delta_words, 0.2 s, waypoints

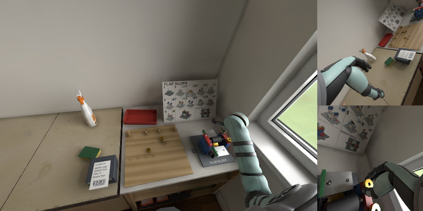R 400 561 424, 0 100 0, 62 0 79, 18, tips 10 22 104, 18 51 105, 3 54 106. L -468 280 61, 0 100 0, -14 0 -99, 64, tips 13 -1 104, 17 -78 106, 3 -77 105. Base. Head -22 36. Camera 1399, 3 66 75, 100 -4 0

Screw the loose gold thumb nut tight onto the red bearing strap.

R right 2 up 1 near 2 cw 15 close 16t508521494i498487495m501489496 L right 1 near 1 tipaway 0 close 1t500500500m500500500 B500500500 E501500
